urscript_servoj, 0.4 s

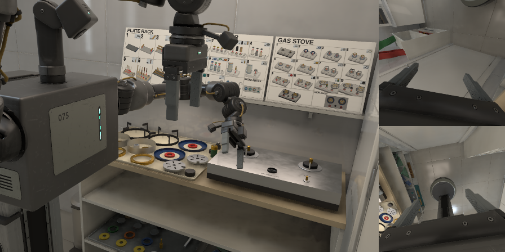R joints 164 -1 -141 93 -32 72 -172, 450 -76 479, 0 0 -100, 0 -100 0, 110. L joints 75 79 -69 111 -54 31 120, 473 348 210, 21 -75 -63, 33 66 -68, 110. Torso joints 723. Base. Camera 669 -642 631, -33 90 -30, 93 36 5
servoj([2.8585, -0.0150, -2.4560, 1.6155, -0.5525, 1.2500, -3.0031]) # right
rq_move(0) # right
servoj([1.3075, 1.3749, -1.2093, 1.9347, -0.9485, 0.5475, 2.0872]) # left
rq_move(0) # left
set_torso([0.723])
set_base([0.000, 0.000, 0.0000])

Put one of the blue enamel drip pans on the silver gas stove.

servoj([2.8585, -0.0149, -2.4563, 1.6162, -0.5527, 1.2491, -3.0034]) # right
servoj([1.0774, 1.6078, -1.0096, 1.9673, -0.8765, 0.5204, 1.9263]) # left
set_base([0.000, 0.000, -0.0004])
